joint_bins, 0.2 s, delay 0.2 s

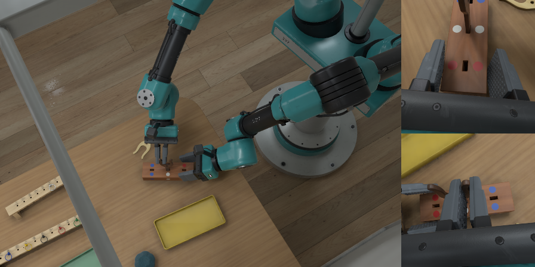R joints -4 54 76 67 23 71, 803 -73 103, 59 61 -53, 74 -68 3, 8. L joints -15 60 101 -15 -37 151, 758 -23 40, 74 -54 -40, -65 -72 -24, 52. Camera 984 331 1315, -25 -30 -92, -75 66 -1

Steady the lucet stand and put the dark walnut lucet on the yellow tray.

128 127 128 127 128 130 0 128 128 128 128 128 128 115
